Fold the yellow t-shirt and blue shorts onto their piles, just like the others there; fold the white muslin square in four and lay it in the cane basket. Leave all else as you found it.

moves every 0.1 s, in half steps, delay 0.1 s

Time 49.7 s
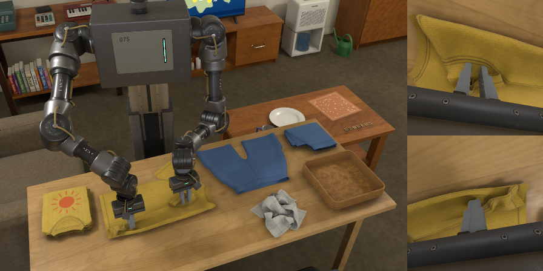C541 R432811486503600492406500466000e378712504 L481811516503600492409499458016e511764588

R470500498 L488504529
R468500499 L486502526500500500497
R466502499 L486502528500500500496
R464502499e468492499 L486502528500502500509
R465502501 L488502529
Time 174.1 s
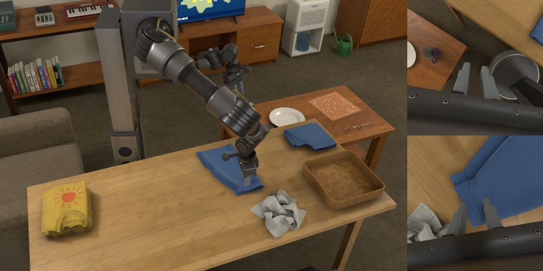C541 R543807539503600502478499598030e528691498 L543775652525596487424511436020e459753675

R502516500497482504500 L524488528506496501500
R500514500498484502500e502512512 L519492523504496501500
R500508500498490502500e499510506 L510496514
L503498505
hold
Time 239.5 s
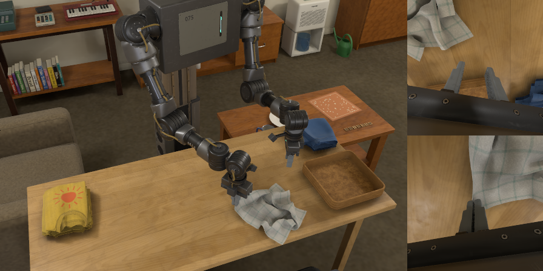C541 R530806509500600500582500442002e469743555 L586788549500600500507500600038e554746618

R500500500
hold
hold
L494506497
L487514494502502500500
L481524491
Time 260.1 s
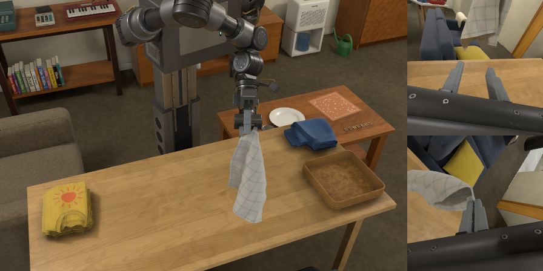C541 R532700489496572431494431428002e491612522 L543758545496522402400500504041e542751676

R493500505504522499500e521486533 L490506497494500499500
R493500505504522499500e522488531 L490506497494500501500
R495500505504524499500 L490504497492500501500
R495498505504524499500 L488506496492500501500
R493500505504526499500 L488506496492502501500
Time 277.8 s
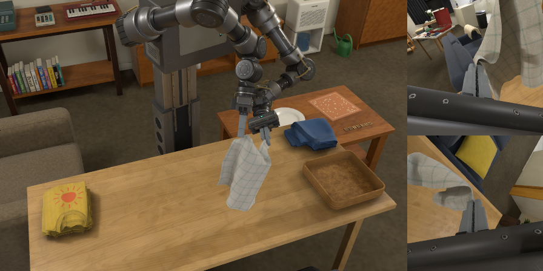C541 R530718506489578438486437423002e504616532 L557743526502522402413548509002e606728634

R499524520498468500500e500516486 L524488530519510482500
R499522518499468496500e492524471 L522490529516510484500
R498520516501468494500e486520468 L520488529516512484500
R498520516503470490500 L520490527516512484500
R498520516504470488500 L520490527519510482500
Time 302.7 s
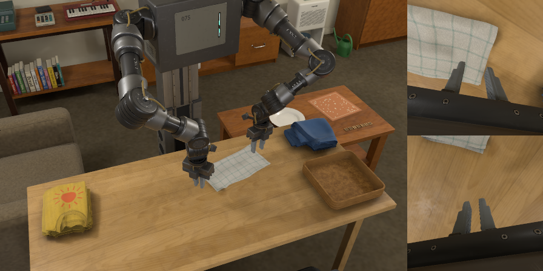C541 R494790519504600508588500453016e447682497 L559804586497600498583504556037e614700595

R496498499500502500500 L515500524500492500500 B500500477
R496498499 L515500524500492500500 B500500476
L513500524500492500500 B500500476
R498500500 L514500526500490500500 B500500476
L516500527500490500500 B500500476
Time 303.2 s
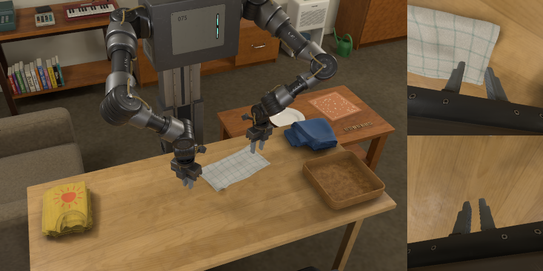C541 R483790518505600507583500445016e434681500 L558804585497600498584504555037e614701589

L518500529500490500500 B500500476
L516500527500490500500 B500500477
R502500500 L516500527500490500500 B500500478
L514500526500490500500 B500500479
R504500501 L514500526500490500500 B500500480
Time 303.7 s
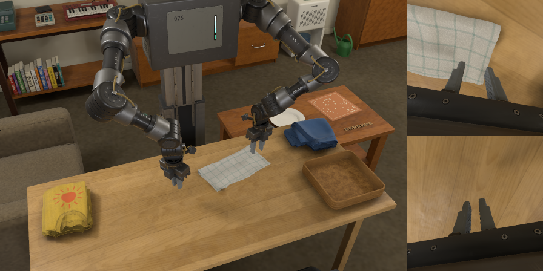C541 R473790519505600507578500438016e423681505 L558804585497600498583504555037e615701584

R504500501500498500500 L515500524500492500500e516498518 B500500482
R506500501 L515500522500492500500 B500500483
R506500499 L513500520500492500500 B500500484
R506500499500498500500 L511500520500492500500 B500500487
R506500499 L510500518500494500500 B500500489
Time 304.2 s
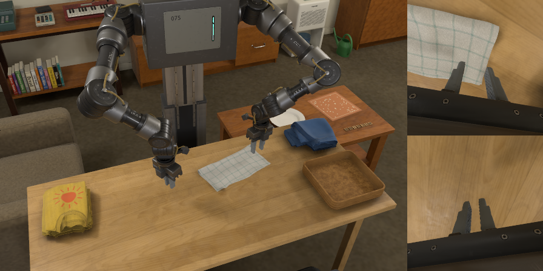C541 R466790520506600507574500433016e415681509 L559804585497600498583504556037e616701580

R506498499500498500500 L510500518500494500500 B500500491
R506498499 L508500515 B500500493
R508500499500498500500 L506500511500496500500 B500500495
R508500499 L505500509
R508500499500498500500 L505500507500498500500
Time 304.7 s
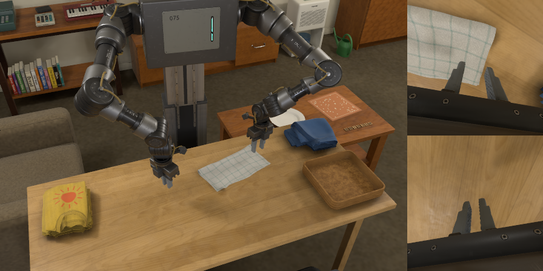C541 R465790520506600507573500432016e413681511 L559804587497600498582504557037e617701580

R508500499500498500500 L503500507500498500500
R506500499
R504500501 L502500502
hold
R500500500
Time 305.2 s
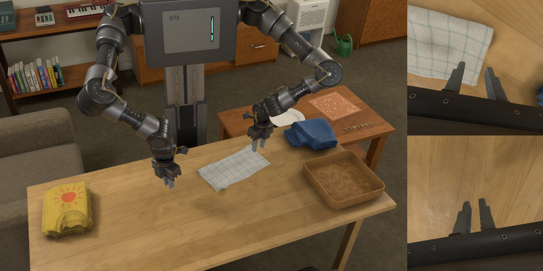C541 R466790520506600507574500433016e415682511 L560804588497600498581504558037e618701581

hold
hold
R488490498500496500504 L502504500
R476480497500492500507 L504508499e508508517
R466472495500490500500 L506510499e510510526
R462470497500490500507 L506510499e510510526
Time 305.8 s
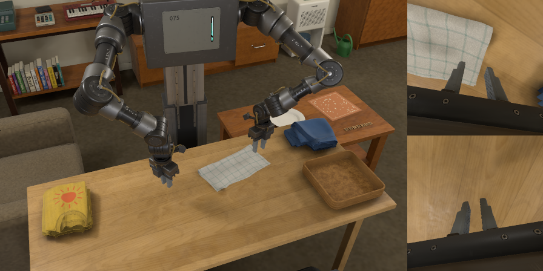C541 R463788519506600507576500435023e413680510 L561805588497600498581504558037e619702582

R458468496498488498500 L506512499e509508520
R454466495498486498503 L506516499500500502500e506506513
R452464493500486500500 L504516499
R452462493500486500504 L504514499
R452462493500486500500e446472510 L502514500
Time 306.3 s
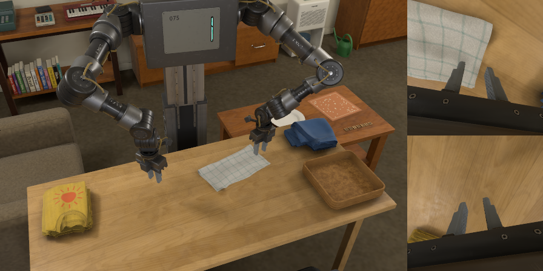C541 R452779517506600507583499444033e402672511 L562809587496600498581504558037e620704587

R454464495500486500503 L500516500
R458466494500486500500 L500516502
R460468494500488500504 L500514500
R464470495500490500500 L500512500
R470476496498492500500 L500510500
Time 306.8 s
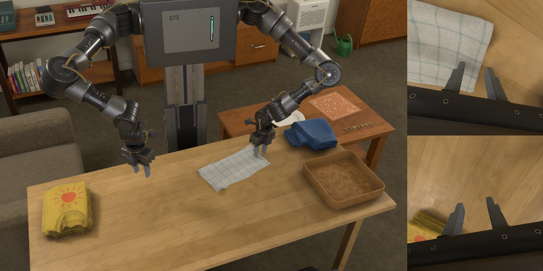C541 R441770516506600507589498454040e389664513 L563813587496600498581504558037e619706588

R482486497
R492496501500498500500 L500502500
hold
hold
hold
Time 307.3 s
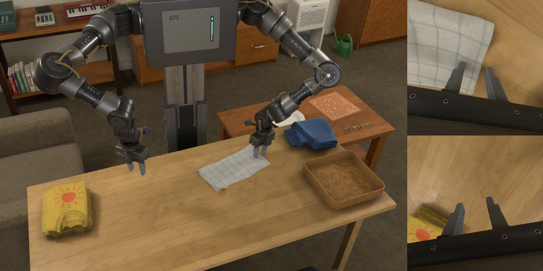C541 R438768516506600507590498457040e385662515 L562814587496600498581504558037e619706588

hold
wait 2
L500502500
L500504500
L500506500
hold
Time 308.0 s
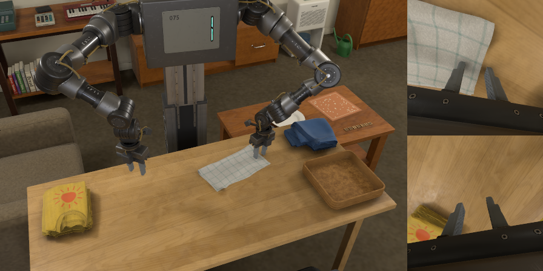C541 R438768516505600507590498457040e385662515 L563814587496600498581504558037e619707588

L500504500
hold
L500504500
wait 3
L498504500500500500496
hold
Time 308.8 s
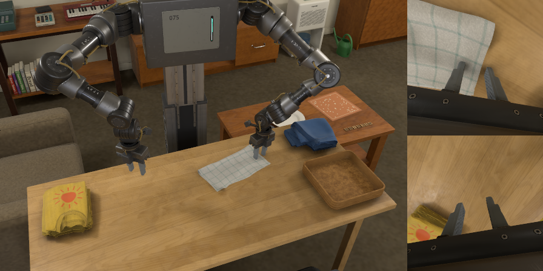C541 R438768516505600507590498457040e385662515 L563815587497600498581504558037e618707588

L494504497500500500494
L496504497
L496502497500500500495
L496504497
L496504497500500500496
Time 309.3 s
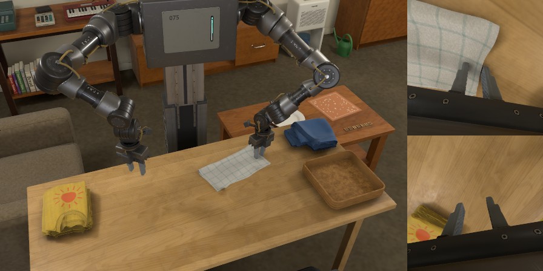C541 R438768516505600507590498457040e385662515 L562815587497600498581504558024e618707587

L496504497
L497504495500500500494
L497504495
L495504495500500500494
hold
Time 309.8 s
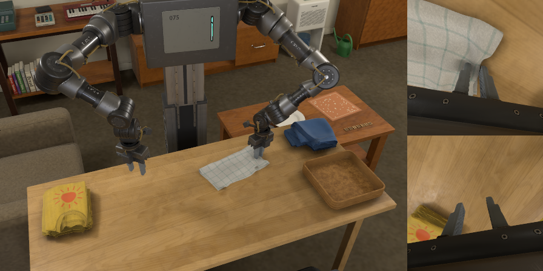C541 R438768516505600507590498457040e385662515 L561815586497600498581504558017e617708587

L496504497500500500497
L496504497
L496504497500500500497
L494504497
L496504497
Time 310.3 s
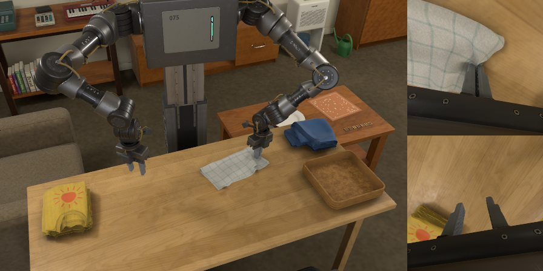C541 R438768516505600507590498457040e385662515 L560815586497600497581504558003e616708586

L496504497
L496504497
hold
hold
hold
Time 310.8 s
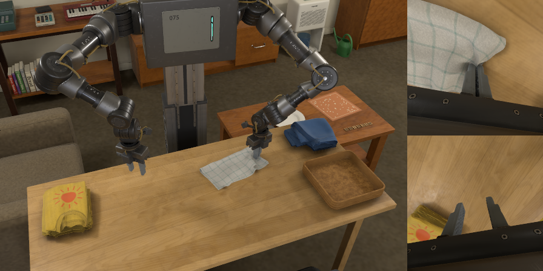C541 R438768516505600507590498457040e385662515 L559815585497600498581504558003e616708585

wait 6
L506504503
L509504505
L515504510
L518504513
L518504515
L516504512500500498509
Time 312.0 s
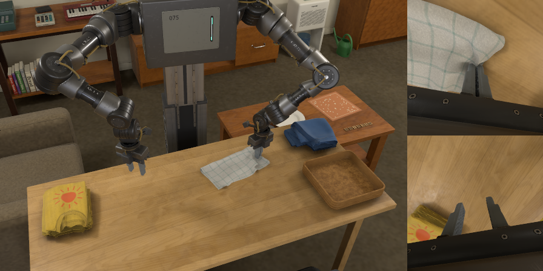C541 R438768516506600507590498457040e385662515 L561815586496600497581504558003e618708587

L513502510
L509500507500500500512
L505498505
L505496505
L505496505
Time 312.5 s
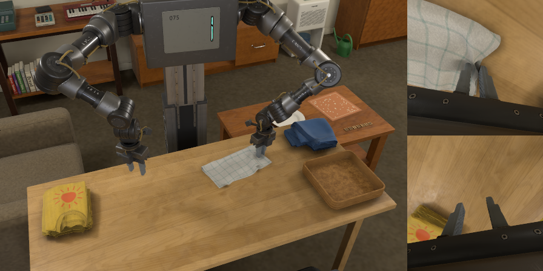C541 R438768516505600507590498457040e385662515 L564815588497600497581504558016e620707590

L507494505
L507488505
L506480503
L498474498502500498500
L491472493502498498506
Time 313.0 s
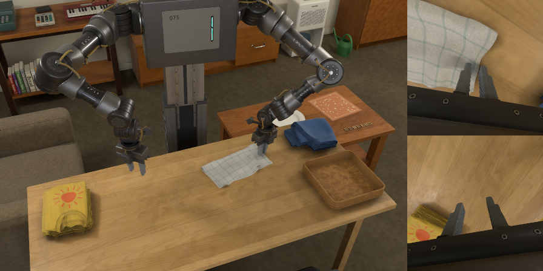C541 R438768516505600507590498457040e385662515 L565812590497600497581504558016e622705591

L483472490503500496500
L480474487503500496512
L474478482
L470484482502500498506
L463488478e457506447
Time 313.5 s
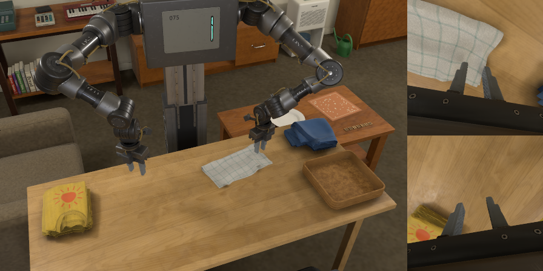C541 R438768516505600507590498457040e385662515 L561805587499600499581502559028e619703584

L457490476500500498506e452506443
L451490473
L449492473500500498506
L452496471
L454498471502500498505
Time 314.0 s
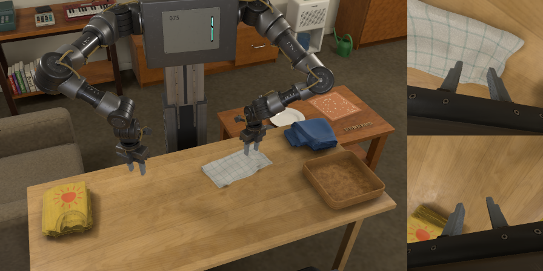C541 R438768516505600507590498457040e385662515 L550803580500600499581501559046e607705571

L457500474
L461502474
L463506475
L467508475
L471508480
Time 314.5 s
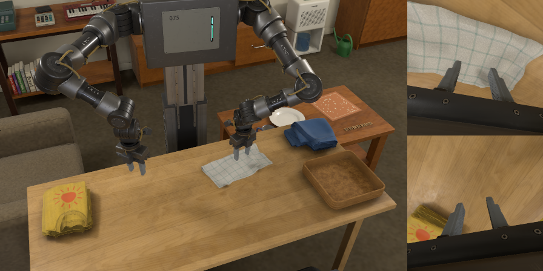C541 R438768516505600507590498457040e385662515 L540803573501600500581499559051e595707562

L476506482
L485504490
hold
hold
L500500500
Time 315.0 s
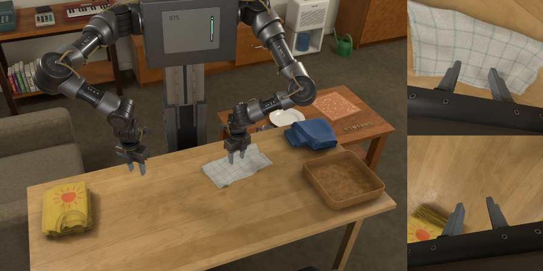C541 R438768516505600507590498457040e385662515 L535804570501600500581499559051e590708560

hold
L504502503
L509506509500502500500
L514510516
L516512516500504502500
L514516516498504502500
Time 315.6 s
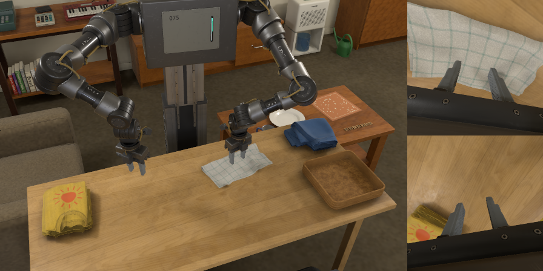C541 R438768516506600507590498457040e385662515 L536805571501600501582499558051e591709561

L512520514498504500500
L507522509500504500500
L504522503e501506506
L500522500e497506504
L498520500
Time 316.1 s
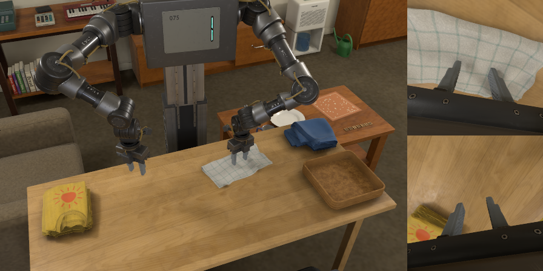C541 R438768516505600507590498457040e385662515 L539810574500600500584500555051e594711565

L500514502
L500506500
L502502500
hold
L500500500
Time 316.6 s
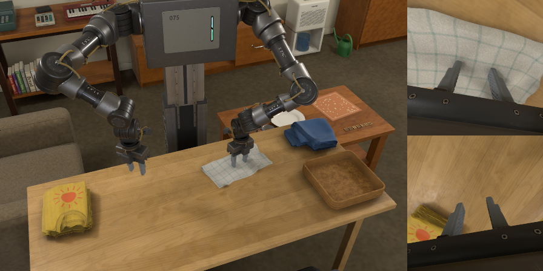C541 R438768516505600507590498457040e385662515 L539814574500600500584500555051e593713566

hold
L500502500
L500504500
L500504500
L500504500
L500504500
L500504500
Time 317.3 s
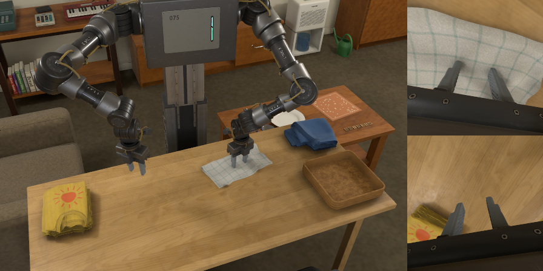C541 R438768516505600507590498457040e385662515 L538814574500600500584500555051e593713566

L500504500
L500504502
L500506502
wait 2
L500506500500500500495
hold
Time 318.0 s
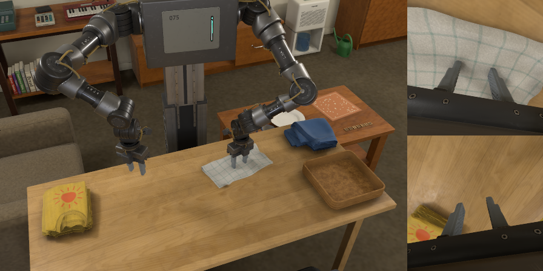C541 R438768516505600507590498457040e385662515 L539815574500600500584500555051e593713566

L500504502500500500490
hold
hold
hold
L500506500500500500497
hold
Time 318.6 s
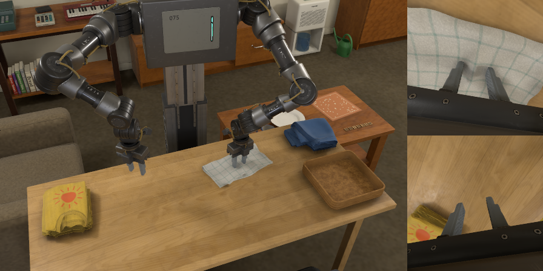C541 R438768516505600507590498457040e385662515 L538815574500600500584500555041e593713566

hold
L502504500
L502504500500500500495
hold
hold
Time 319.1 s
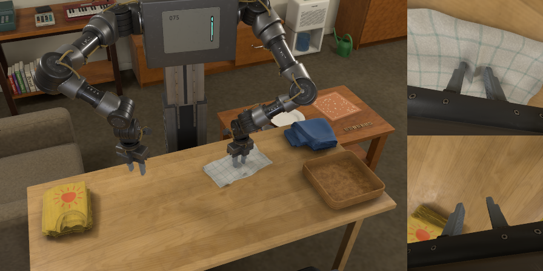C541 R438768516505600507590498457040e385662515 L538815574500600500584500555034e593713566

L500506500
L500506500500500500495
hold
L502504502
hold
L502506500500498500495
hold
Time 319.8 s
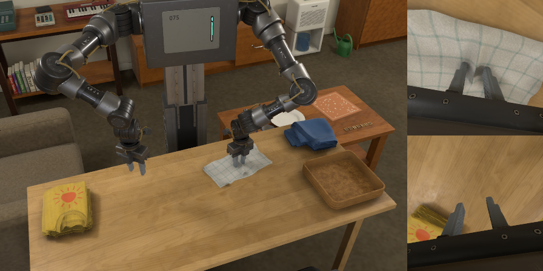C541 R438768516505600507590498457040e385662515 L538815574500600500584500555025e593713566

hold
L500504500
L500504500500500500496
L500506500
hold
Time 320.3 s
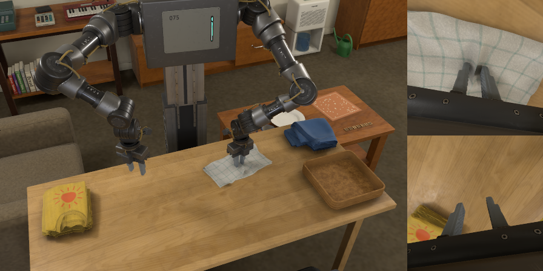C541 R438768516505600507590498457040e385662515 L538815574500600500584500555022e593713566

hold
L502504500500500500495
hold
hold
L500506500
L500506500500500500495
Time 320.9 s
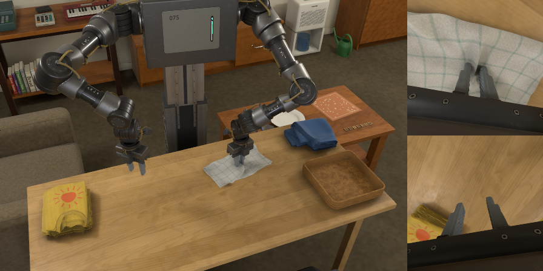C541 R438768516505600507590498457040e385662515 L538815574500600500584500555017e593713566

hold
L502504500
hold
L502506500500500500497
L502506500500500500497
hold
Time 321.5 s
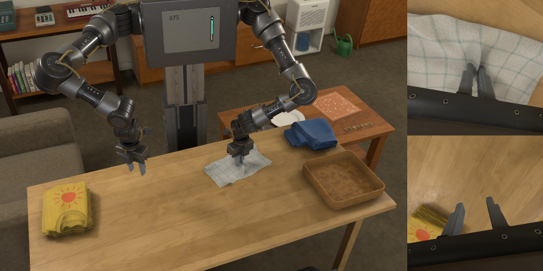C541 R438768516506600507590498457040e385662515 L538815574500600500584500555010e593713566

L502504500
L502504500500500500497
hold
L502506502
hold
L502506502500500500495
hold
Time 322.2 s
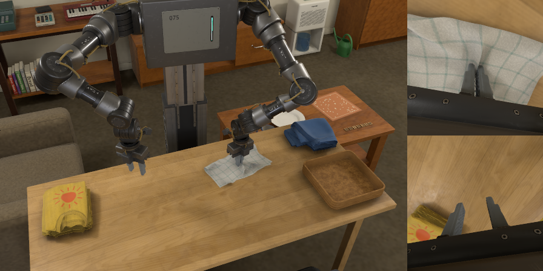C541 R438768516506600507590498457040e385662515 L538815574500600500584500555004e593713566

hold
L502504502
hold
L502506500
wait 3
L502504502
hold
L502506502
hold
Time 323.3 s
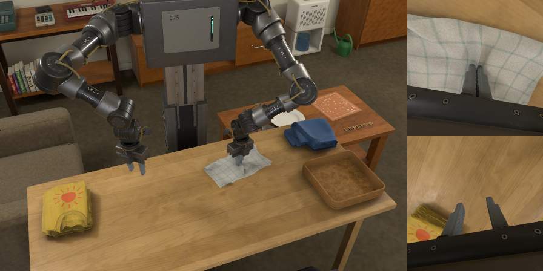C541 R438768516505600507590498457040e385662515 L538815574500600500584500555002e593713566

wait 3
L502504502500500500510
L502504502500500500508
hold
hold
L502504500500500498508
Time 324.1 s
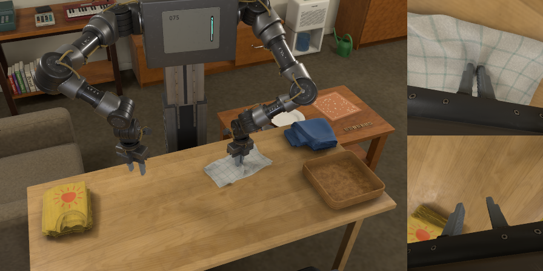C541 R438768516505600507590498457040e385662515 L538815574500600500584501555010e593713566

hold
hold
hold
L502504500500498500508
hold
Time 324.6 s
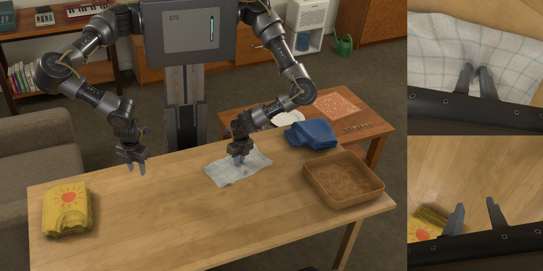C541 R438768516505600507590498457040e385662515 L538815574500600500584500555017e593713566

hold
hold
L502504500500500500508
hold
hold
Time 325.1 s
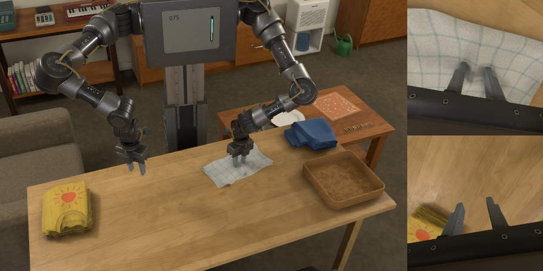C541 R438768516505600507590498457040e385662515 L538815574500600500583500555032e593713566

hold
L500504500500500500508
hold
hold
hold
L502504502500500500506
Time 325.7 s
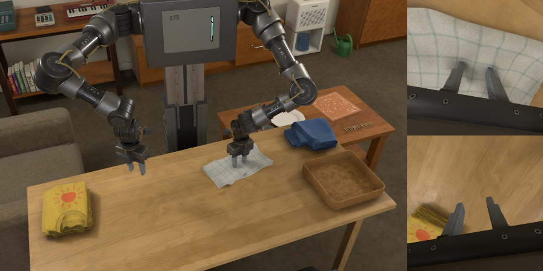C541 R438768516505600507590498457040e385662515 L538815574500600500584500555040e593713566

hold
hold
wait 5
L500490500
L502480502
L500472500
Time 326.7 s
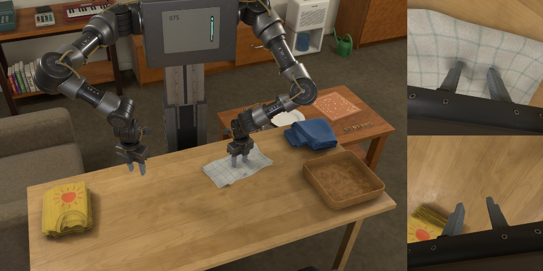C541 R438768516505600507590498457040e385662515 L538814574500600500584500555046e593713566

L502470500
L506470503
L513472510500500500506
L524474516
L533478521502500500506
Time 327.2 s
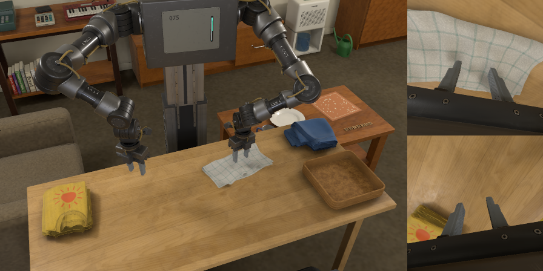C541 R438768516506600507590498457040e385662515 L540806575500600500584500555052e596710565

L539484526
L540490528500500500504
L539496526
L537500524500500500504
L535502521500500502500
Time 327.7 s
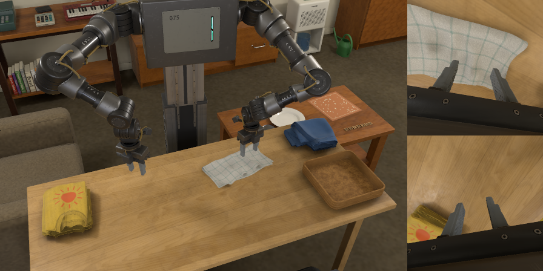C541 R438768516505600507590498457040e385662515 L550803581500600500584500555064e606706571

L533502521500500502504e540488534
L533504521e536488531
L530504516
L528504516498500502500
L524504514
